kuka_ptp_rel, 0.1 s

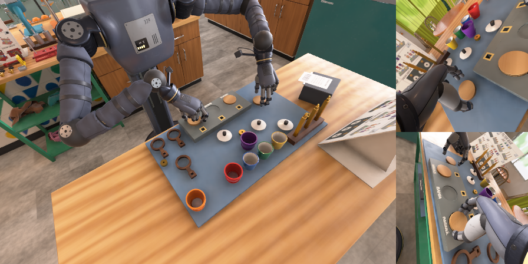R joints 50 34 -67 126 41 -76 35, 422 -16 52, 1 0 -100, 71 71 1, 51, tips 15 12 125, 24 78 126, 6 77 125, -10 43 56, -22 41 51. L joints 52 70 -64 112 67 -48 13, 508 282 39, 0 0 -100, -87 50 0, 70, tips 15 -4 125, 24 -89 126, 6 -89 126, -10 -41 65, -21 -39 60. Torso joints 699. Base. Camera 860 -269 589, -54 32 -78, 61 78 -10

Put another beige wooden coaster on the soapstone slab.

R: PTP_REL {A1 0.17, A2 -0.01, A3 0.11, A4 0.07, A5 0.21, A6 -0.16, A7 0.02}
R: GRIP(55.3)
R: SET_thumb({thumb_x 0.2, thumb_y -1.7, thumb_z 0.1})
R: SET_index({index_x 0.2, index_y 1.3, index_z 0.1})
R: SET_middle({middle_x 0.0, middle_y 1.1, middle_z 0.2})
L: PTP_REL {A1 -0.31, A2 -0.28, A3 -0.14, A4 -0.35, A5 -0.36, A6 0.35, A7 -0.01}
L: GRIP(66.9)
L: SET_thumb({thumb_x -0.1, thumb_y -1.5, thumb_z 0.0})
L: SET_index({index_x 0.0, index_y 4.4, index_z 0.1})
L: SET_middle({middle_x 0.0, middle_y 4.2, middle_z 0.0})
